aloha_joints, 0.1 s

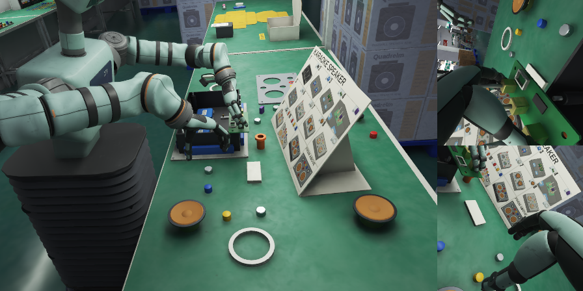R joints 130 106 -114 128 106 -55 37, 466 -294 182, 0 0 -100, 90 43 0, 72, tips 12 -3 105, 17 81 105, 4 81 106. L joints 80 35 -51 101 85 -77 1, 549 -42 129, 43 1 -90, -3 100 -1, 81, tips 13 16 100, 18 -92 102, 3 -86 106. Torso joints 170. Base. Camera 563 -934 612, -9 83 -54, 99 4 -9
[1.400, 0.617, -0.884, 1.756, 1.491, -1.337, 0.020, 1.00, 0.013, 0.016, 0.100, 0.018, -0.092, 0.102, 0.003, -0.086, 0.106, 2.274, 1.853, -1.987, 2.227, 1.858, -0.954, 0.644, 0.89, 0.012, -0.003, 0.105, 0.017, 0.081, 0.105, 0.004, 0.081, 0.106, 0.170, 0.000, 0.000, 0.000]

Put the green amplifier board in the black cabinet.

[1.318, 0.777, -0.843, 1.905, 1.556, -1.332, -0.012, 0.97, 0.011, 0.013, 0.100, 0.017, -0.091, 0.103, 0.003, -0.081, 0.106, 2.274, 1.854, -1.987, 2.227, 1.858, -0.954, 0.643, 0.90, 0.013, -0.004, 0.105, 0.017, 0.081, 0.105, 0.004, 0.081, 0.105, 0.170, 0.000, 0.000, 0.000]
